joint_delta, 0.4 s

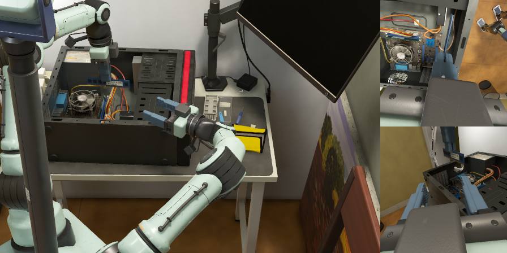R joints -2 59 23 78 59 63 -126, 422 194 283, -26 97 0, 97 26 0, 60. L joints 23 15 8 79 -18 76 -64, 400 384 308, 2 -4 -100, -77 -63 1, 2. Torso joints 335. Camera -447 -811 1411, 53 52 -67, 71 -71 1

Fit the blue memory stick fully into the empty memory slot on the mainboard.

R516494496497489521506500 L506579432395517485841498
